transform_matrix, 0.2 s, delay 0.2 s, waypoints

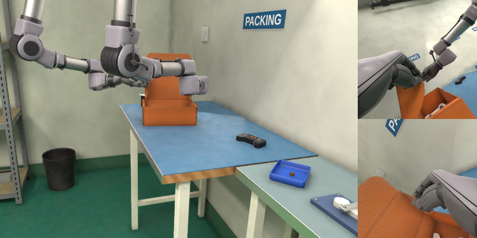R 490 -100 184, 47 87 -16, 88 -48 0, 0, tips 15 39 123, 21 52 124, 5 52 124, -12 41 56, -27 39 52. L 319 34 167, 44 -77 -46, -24 39 -89, 0, tips 15 -46 124, 21 -53 126, 5 -49 123, -12 -43 56, -28 -40 51. Base. Camera -531 -857 377, 75 60 -28, 64 -77 4
right matrix: 0.074 0.879 0.471 0.490 0.142 -0.477 0.867 -0.100 0.987 0.002 -0.160 0.184; gripper: 0.000; thumb: 0.015 0.039 0.123; index: 0.021 0.052 0.124; middle: 0.005 0.052 0.124; ring: -0.012 0.041 0.056; little: -0.027 0.039 0.052
left matrix: -0.863 -0.243 0.444 0.319 -0.506 0.390 -0.770 0.034 0.014 -0.888 -0.459 0.167; gripper: 0.000; thumb: 0.015 -0.046 0.124; index: 0.021 -0.053 0.126; middle: 0.005 -0.049 0.123; ring: -0.012 -0.043 0.056; little: -0.028 -0.040 0.051
base: 0.000 0.000 0.000

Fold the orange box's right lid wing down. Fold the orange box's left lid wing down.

right matrix: 0.102 0.879 0.466 0.470 0.189 -0.477 0.858 -0.120 0.977 0.001 -0.215 0.153; thumb: 0.017 0.054 0.118; index: 0.020 0.044 0.121; middle: 0.005 0.046 0.121; ring: -0.012 0.043 0.056
left matrix: -0.863 -0.244 0.442 0.303 -0.505 0.391 -0.770 0.017 0.014 -0.888 -0.461 0.137; thumb: 0.017 -0.060 0.118; index: 0.020 -0.044 0.123; middle: 0.005 -0.045 0.121; ring: -0.012 -0.044 0.055; little: -0.028 -0.041 0.050
